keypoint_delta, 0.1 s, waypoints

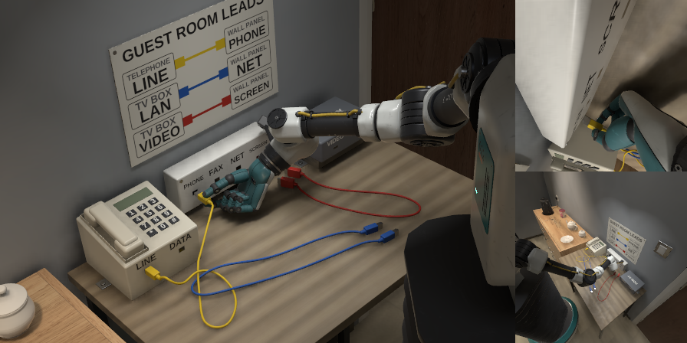R -170 1018 1361, -90 -3 -43, -7 100 6, 1, tips 16 35 124, 16 58 125, 7 45 63, -11 43 56, -22 42 51. Base. Camera 1070, -4 57 82, 100 7 0

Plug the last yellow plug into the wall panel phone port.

R498499502498507504500498502t502511497i502489496m500500500r500500500l501499501 B500500500
